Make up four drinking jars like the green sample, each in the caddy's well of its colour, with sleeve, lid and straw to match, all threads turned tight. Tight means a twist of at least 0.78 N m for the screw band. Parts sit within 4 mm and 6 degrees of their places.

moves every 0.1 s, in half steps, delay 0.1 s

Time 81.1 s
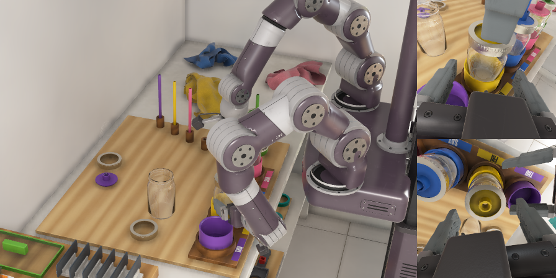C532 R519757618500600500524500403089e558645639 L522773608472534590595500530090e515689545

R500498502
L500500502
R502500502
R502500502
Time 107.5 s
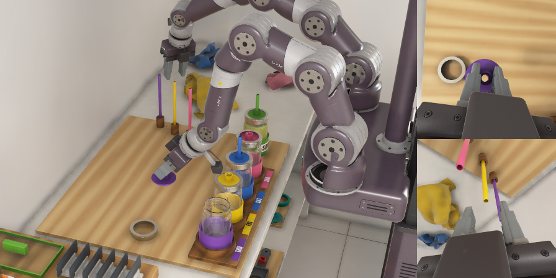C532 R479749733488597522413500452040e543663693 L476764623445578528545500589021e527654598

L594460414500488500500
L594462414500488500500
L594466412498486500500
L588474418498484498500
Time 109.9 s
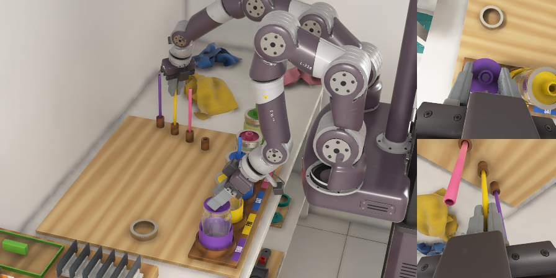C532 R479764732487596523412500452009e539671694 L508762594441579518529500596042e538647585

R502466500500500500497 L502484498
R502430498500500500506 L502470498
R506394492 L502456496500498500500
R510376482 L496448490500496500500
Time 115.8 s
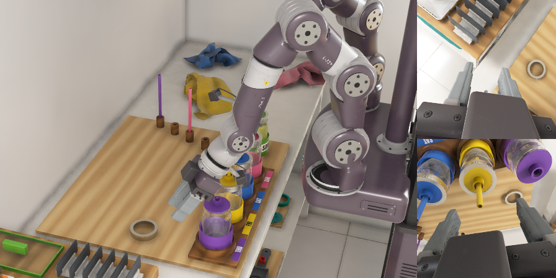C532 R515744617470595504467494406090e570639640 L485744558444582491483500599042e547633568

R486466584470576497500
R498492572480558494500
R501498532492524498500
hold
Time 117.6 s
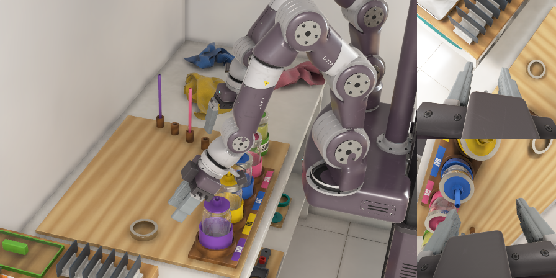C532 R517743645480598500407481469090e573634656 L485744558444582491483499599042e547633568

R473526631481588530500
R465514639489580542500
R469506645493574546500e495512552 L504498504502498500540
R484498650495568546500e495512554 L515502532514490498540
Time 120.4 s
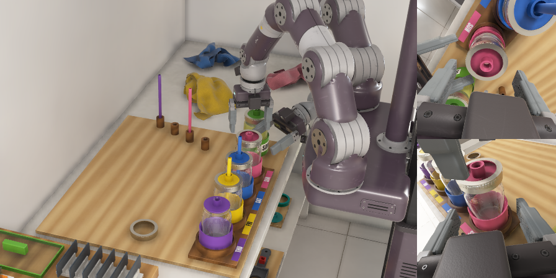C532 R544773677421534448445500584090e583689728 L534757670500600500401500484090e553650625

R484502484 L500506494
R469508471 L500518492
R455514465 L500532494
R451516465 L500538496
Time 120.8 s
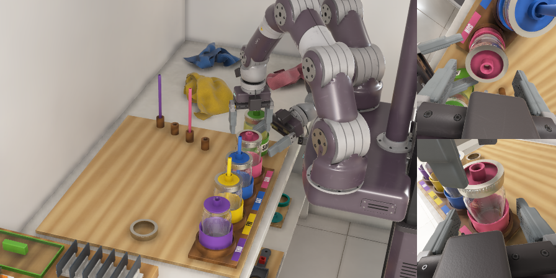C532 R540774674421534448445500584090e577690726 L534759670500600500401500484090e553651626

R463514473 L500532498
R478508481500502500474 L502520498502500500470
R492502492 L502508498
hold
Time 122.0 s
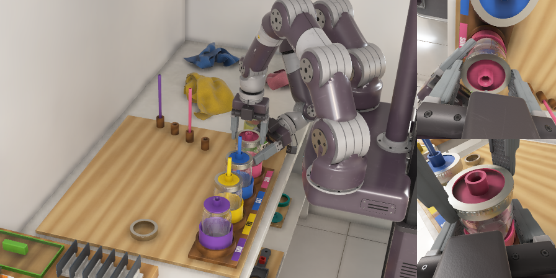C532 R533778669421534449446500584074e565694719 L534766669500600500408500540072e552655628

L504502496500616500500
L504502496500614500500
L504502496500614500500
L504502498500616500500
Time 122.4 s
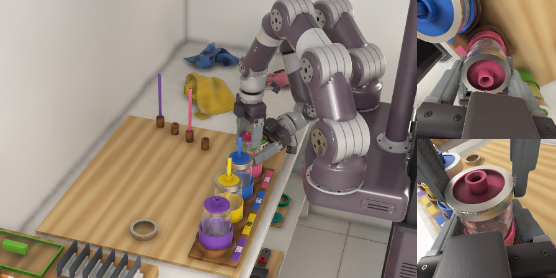C532 R533778669421534449446500584074e565694719 L534766669500600500467500594072e552655628

L504502498500616500500
R498500498500500500500 L504502496502616500500
L504502496502614500500
L504502496502616500500
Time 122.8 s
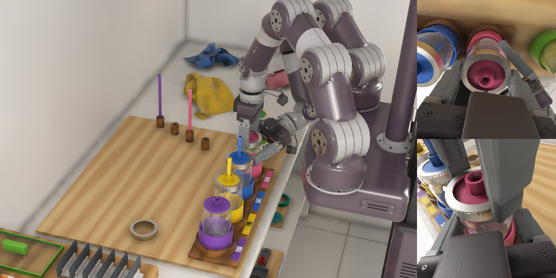C532 R533778669421534449446499584074e565694719 L534766670500600499547501588072e552655628

L504502498500616500500
L504502496500616500500
L504502496500614500500
L504502496500614500500
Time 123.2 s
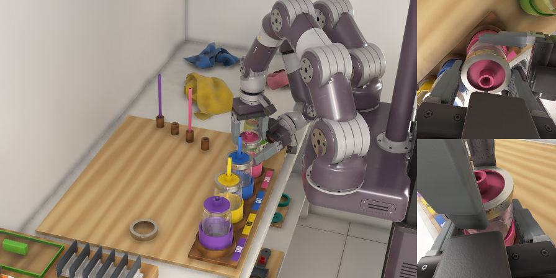C532 R533778669421534449446500584074e564694719 L534766670499600500597501525072e552655628

L502502496500616500500
L502502496500616500500
L502502496500614500500
L502502496500616500500
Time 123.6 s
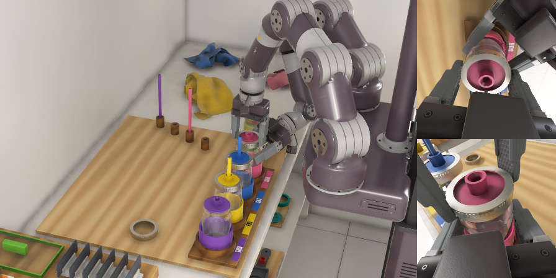C532 R532778669421534449446500584074e564694719 L534767670500600500585500447072e552655628

L502502496500616500500
L502502496500616502500
L502504496500614502500
L502504496500614500500
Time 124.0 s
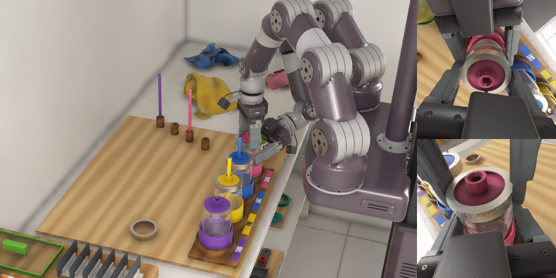C532 R532778669421534449446500584074e564694719 L534767670500600500518500402072e552656628

L502504496500612500500
L502504498500604500500
L502504498502586500500
L502502498502566500513
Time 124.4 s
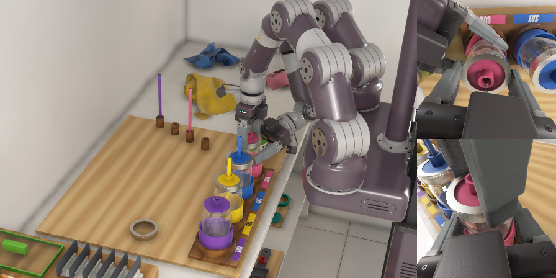C532 R532778669421534449446500584074e564694719 L534767669500600499443499418072e552656629

L502502498502538500500
hold
hold
hold
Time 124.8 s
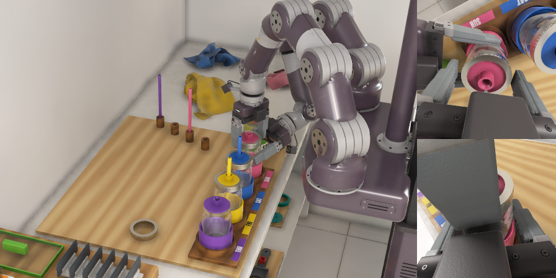C532 R532778669421534449446500584074e564694719 L534768669500600500421500439085e552656629

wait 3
L500500496
L500500494
hold
hold
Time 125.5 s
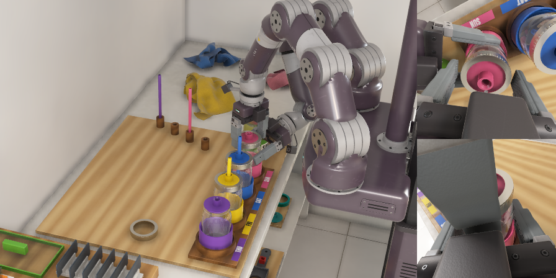C532 R532778669421534449446500584074e564694719 L534768669500600500421500439085e552656628

L500498498500496500500
L500498500500474500500
R500498500 L500498502500448500500
L502498502500422500500
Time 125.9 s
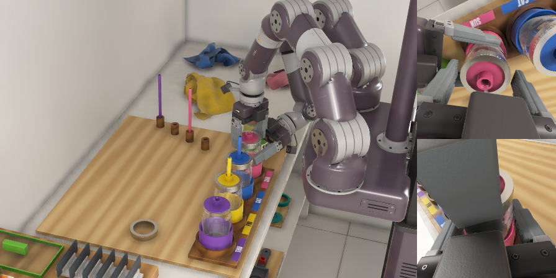C532 R532778669421534449446500584074e564694719 L534767669500600500426500433085e551656628

L502498500500404500500
L502498498500394500500
L502498498500392498500
L500498498500390498500
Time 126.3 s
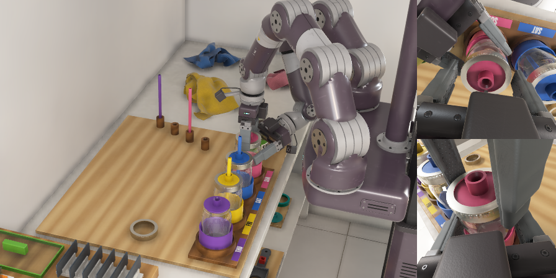C532 R532778669421534449445500584074e564693719 L534767670500600500481500402085e552656629

L500498498500392500500
L500498498500392500500
L502498498500392500500
L502498498500392500500
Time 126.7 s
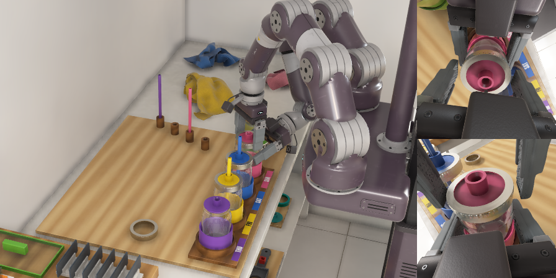C532 R532778669421534449446500584074e564693719 L534767670500600500556500417085e552656629

L502498498500390500500
L500498496502390498500
L500498496502394498500
L502498498500396500500
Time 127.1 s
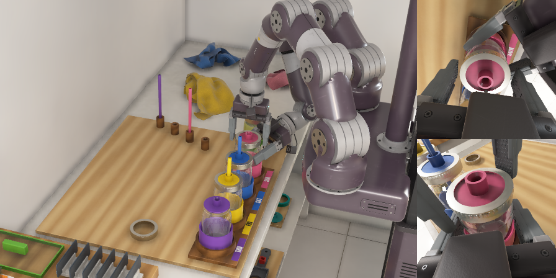C532 R532778669421534449446500584074e564693719 L534767670500600500598500482085e552656628

L502498498500402500500
L502498498500416498500
L500498498500436498474
L500498498500464500500
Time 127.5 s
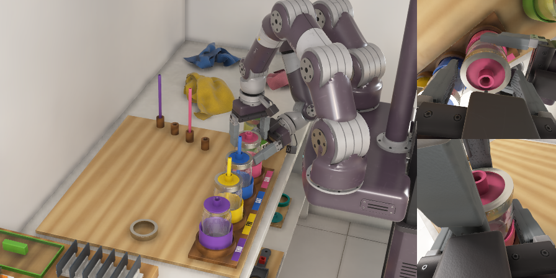C532 R532778669421534449446500584074e564694719 L534767670500600500587500549085e552656628

hold
L502500498500498500500
L502500498500504500500
L502500498500528500500
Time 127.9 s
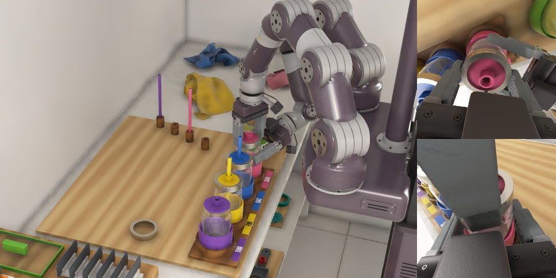C532 R532778669421534449445500584074e565694719 L534767670500600500578500563072e552656628

L502500498500556500500
L502500498500584500500
L502500498500602500500
L502500498500610500500
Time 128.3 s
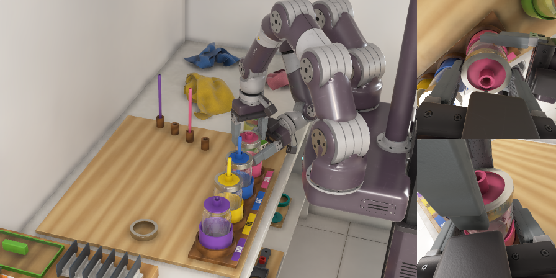C532 R532778669421534449446500584074e565694719 L534767670500600500595500531072e552656629

L502500498500612500500
L502500498502614500500
L502500498502614500500
L504500498502614502500
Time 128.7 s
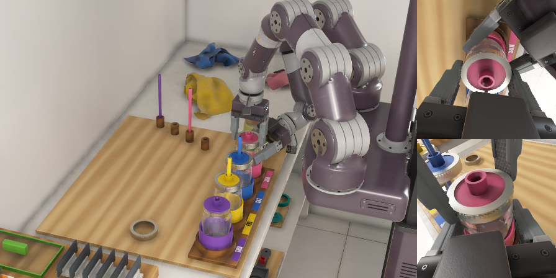C532 R532778669421534449446500584074e565694719 L533767670500600499588500453072e552656629

L504500498500614502500
R500500498 L502502498500614500500
L502502498502612500500
L502502496502602500500
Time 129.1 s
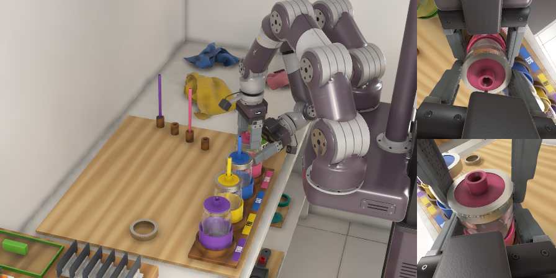C532 R532778669421534449446500584074e565694719 L533767670500600499526499403072e552656629

L504500496502588500500
L504500496500572500500
L502500496500558500500
L502500496500538500500
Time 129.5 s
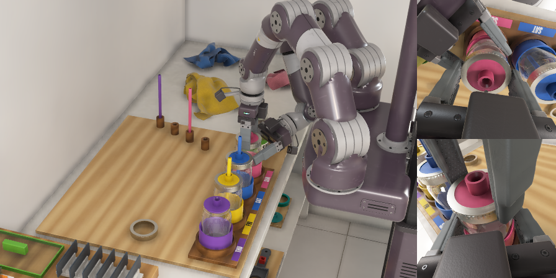C532 R533778669419534452449499586074e565694719 L534767670500600500466500406073e552656629

L500500496
hold
hold
L502500496500518500500
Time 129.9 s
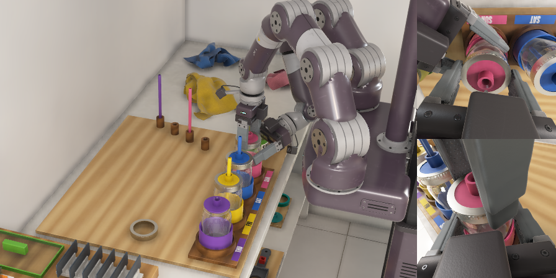C532 R532778669420535451447500585074e565694719 L534768670500600500453500412072e552656629

L500500496500530500500
L500500496500524500500
hold
hold
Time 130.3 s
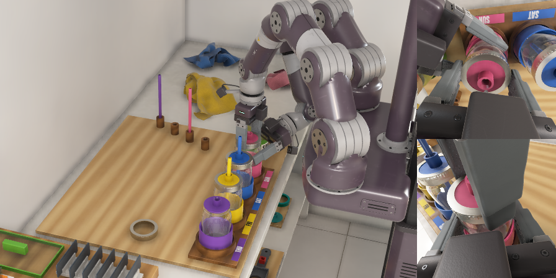C532 R532778669419535452449500586074e565694719 L534768670500600500444500417072e552656629

R500498496500492502516 L502500496500510500514
hold
hold
hold
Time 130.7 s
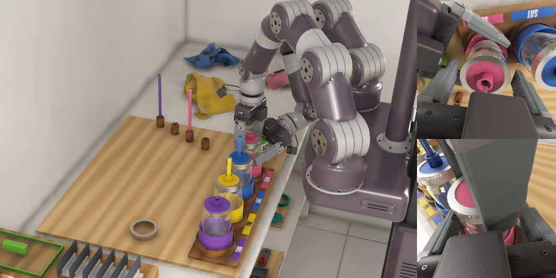C532 R532778669420534451447500585090e565694719 L534768670500600500442500419086e552657629

R504498498 L500494498
R516494506 L500482498
R532486517 L502468498
R551478527 L504450498
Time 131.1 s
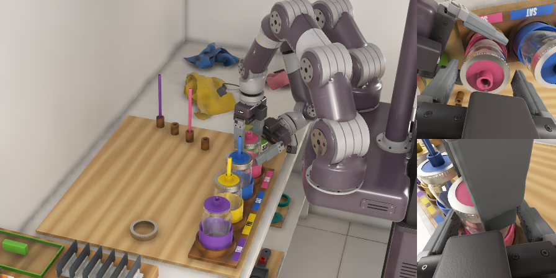C532 R533777670421534449446500584090e566693720 L533767670500600500440500420086e552656628

R559470533 L502434496500498500500
R541450523 L498424488500492500500
R516430506 L493424476500486500500
R500400496 L485432458500480500500
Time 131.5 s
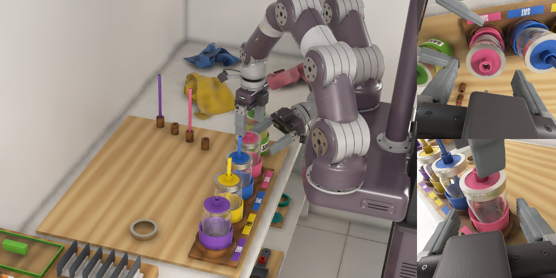C532 R543771676421534449446499584090e582686727 L534754669500600500442500418086e554648622

R500382496504498498500 L479442442500474500500
R512408502516494490500 L476458429500470500500
R526452511528492483500 L474472423498468500500
R540504521535490473500 L472482421498466500500
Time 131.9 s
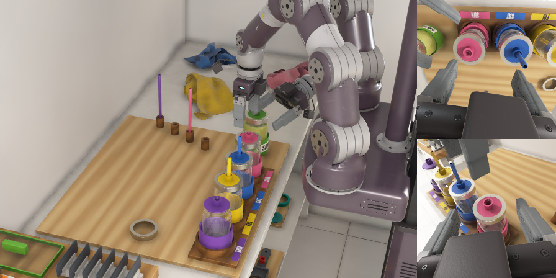C532 R544751676423539450445497583090e585661718 L529742658500600501457501410086e555639611

R549542531537488463500 L472490421498464500500
R557556541537490457500 L470496419498462500500
R557554553539496457500 L470500417498462500500
R546542569541506459500 L470504417498462500500
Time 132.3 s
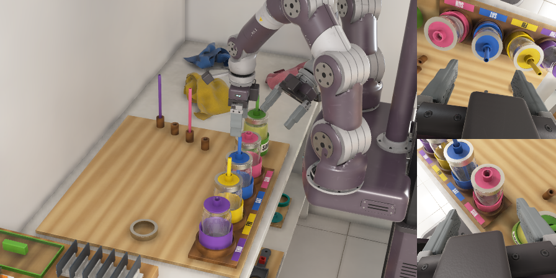C532 R554757683439568458437491577090e589648710 L524739642500600500482500402086e554635601

R530528583541516465500 L470508415498460500500e491488468
R502504596541530477500 L470508417500460502500e491490470
R475482607540544491500 L470508417498458502500e489492470
R463464609540550501500 L470508417498458500500
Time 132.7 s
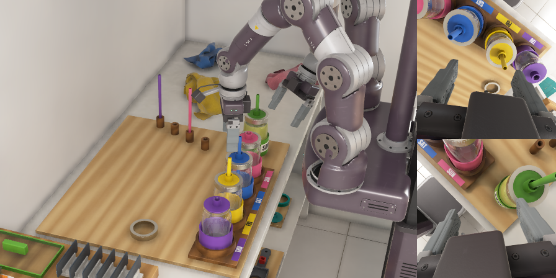C532 R560763700455588486443484581090e589643702 L517740626500600501510501401086e553632593

R463450609540552505500e506482430 L470508417498456500500
R470438605538556509500e508484434 L470508417498456500500e494498484
R476432595534552507500e509484442 L470510417498454502500
R467436555528518491500e499478452 L470510419498454502500
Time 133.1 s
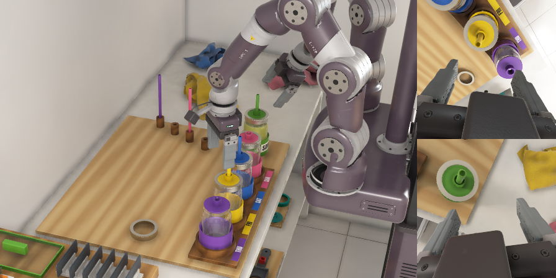C532 R553754722456585527476460588090e590639688 L511742609500600501540500408086e551631587

R452446507521478472500e489474460 L470508419498456500500
R441462459509440460500e479466477 L472508425498460500500e485506474
R446478427499418452500e484482494 L476508435498464500500e489508476
R458482415495410450500 L483504452498472502500
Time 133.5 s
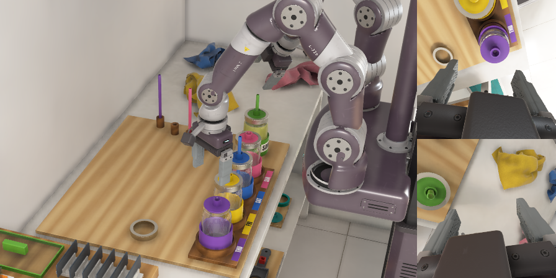C532 R544743726465587535460452578090e588633680 L505744593500600501567500426086e547632581

R464478407493408454500 L489502464498480502500
R476476405489406456500 L494502480
R488474408487406456500 L498500492500496500500
R498478424487422464500
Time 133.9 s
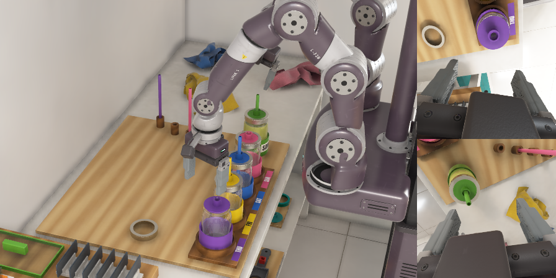C532 R537739708482598513409478535090e585630676 L502745585500600500577500436086e545633578

R505486444489442472500
R507494470492468484500
R504498488496488494500
hold
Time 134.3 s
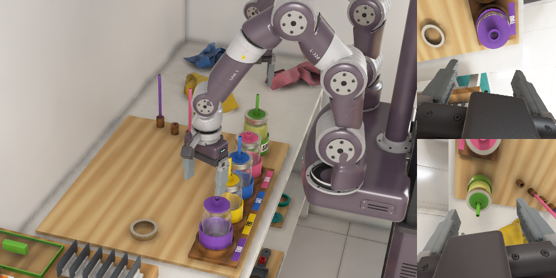C532 R536736695500600501400500493090e582630674 L502745585500600500578500437086e545633578

hold
hold
hold
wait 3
R484504510502494502460 L482516512500484500504
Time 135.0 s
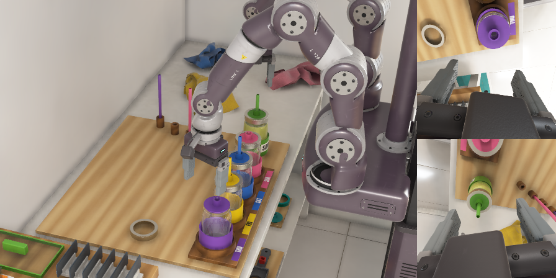C532 R536736695500600500400500492090e582630674 L502745585500600500577500437086e545633578

R463510521506488504460 L459536523500466500500
R439516535510482504461 L437558537500446500500
R421520544512476504500 L421570546500432500500
R413522550514474506500 L413578550500424500500
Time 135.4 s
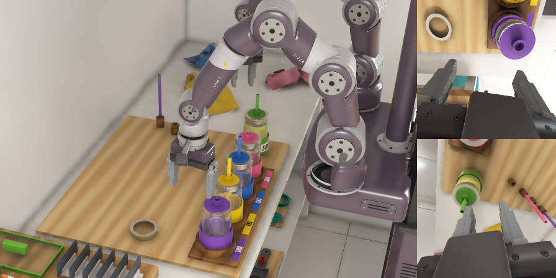C532 R527738700497600505402498482039e576632676 L492754591500600500592500461090e535638581

R411522552514472506500 L413580550502422502500
R409522552516472506500 L417582550502420502500
R411522552516474506500 L421584546502422502500
R415520550516476506500 L429592540502430502500
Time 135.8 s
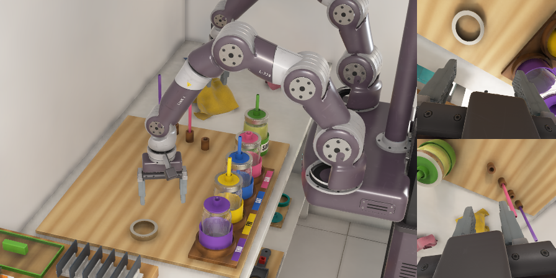C532 R508744711493599514407498463039e563640682 L474771601501600499599499517090e517656589

R421518546516478506500 L441596535502440502500
R437514537514482504500 L463586521500456502500
R455508525510488502500 L482564510500474502500
R478502513506494502500 L496536504502488504500
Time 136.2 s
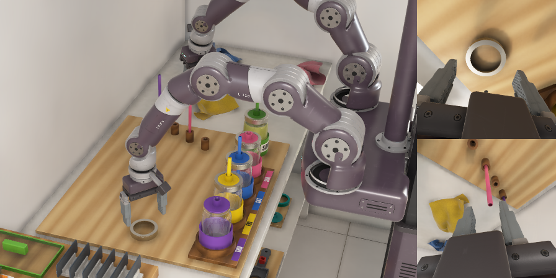C532 R493748720488597521413500450039e552649686 L463790607501600499585499552090e506676594

hold
hold
L502498498500500500500
hold
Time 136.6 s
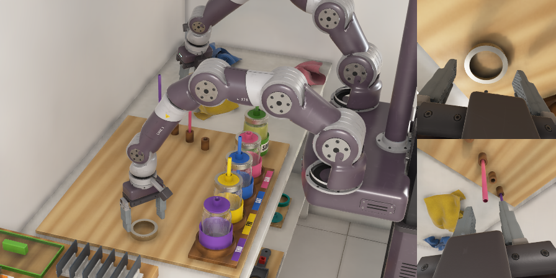C532 R491748721487597523414500449039e550651686 L463792607500600500584500555090e505680595

L500498500
R502500498
R502508498 L502502500
R502520500 L502510500
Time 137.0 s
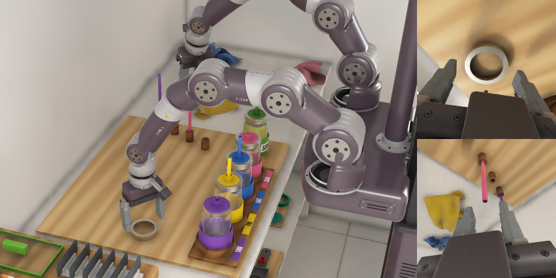C532 R491749721487597523414500449039e550651686 L463793607500600500584500555090e505680595

R502540500 L500520500
R502554500 L500524500
R500552500 L500524498
R502542500498500502500 L502520498
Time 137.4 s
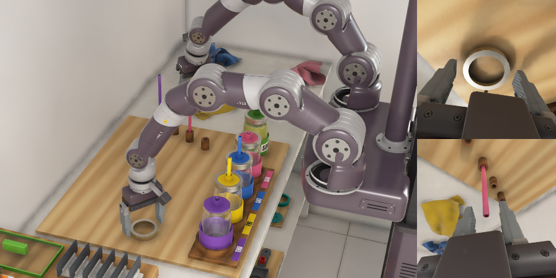C532 R491758721487597523414501449039e548656687 L463797607500600500584500555090e504684595

R502528498 L502512498
R502516498500500500469 L502506500500500500470
R502506498
hold
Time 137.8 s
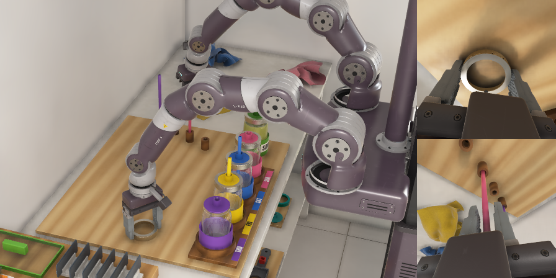C532 R491763721487597522414500449011e545660689 L463800607500600500584500555072e504686595

R502500500500500500497
R502494500 L502496500
R502468500 L502478500
R502436500 L504454498
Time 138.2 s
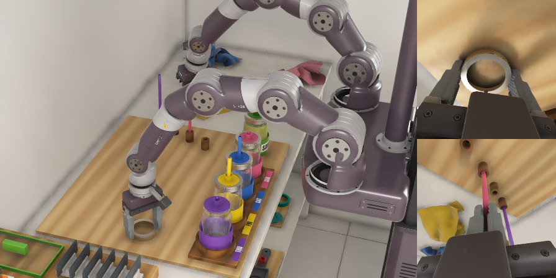C532 R491763721487597522414500449009e545660689 L463799607500600500584500555072e504687595

R508400494 L510426496
R516380484500504502500 L518408494
R537382461 L534402489
R557398437500504498500 L550406483
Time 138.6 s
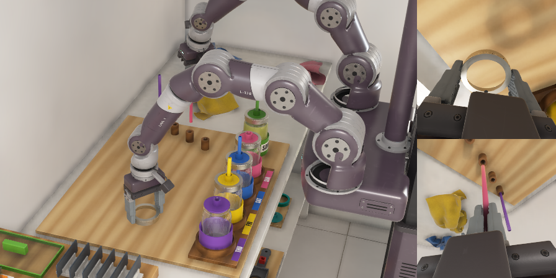C532 R493742719486597522413499450009e552649685 L465784607499600500584500555072e507674594

R572414420500502498500 L567416478
R578428410 L577426476
R582440406498496498500 L585434474
R584444404498492498500 L591442472
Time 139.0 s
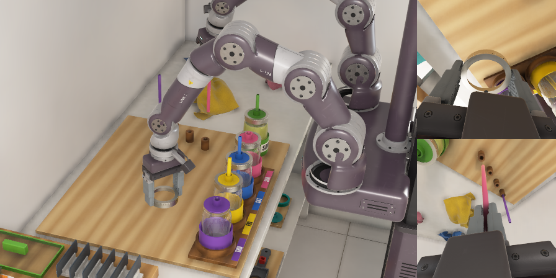C532 R508725703486596523413499450009e569634674 L479767602499600500584501555072e518656591

R584448404498490498500 L595448472
R584452404498488498500 L595454470
R584468402498484498500 L595462470
R580490406498482498500 L589474472
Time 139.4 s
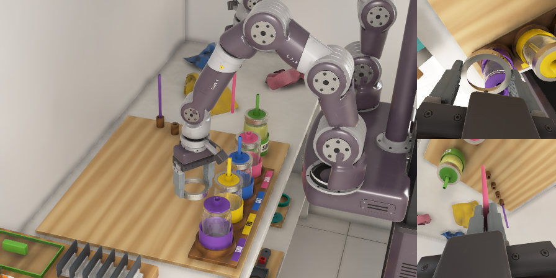C532 R525715683484596522418499443009e591626665 L498757596499600500584501555072e533642586

R558520433498486498500 L566496480
R531542465498492498500 L542512487
R510534486498496498500 L518514494500498498500
R502514496 L504506500
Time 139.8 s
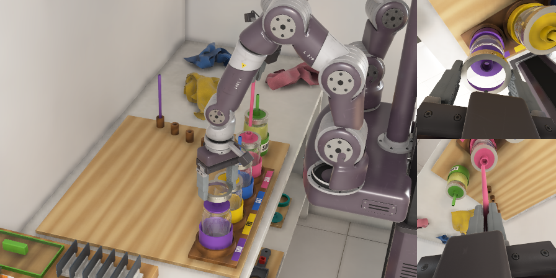C532 R535720671483596521423500437009e602625663 L510756593500600500584500555072e541637583

hold
hold
R502498498
hold
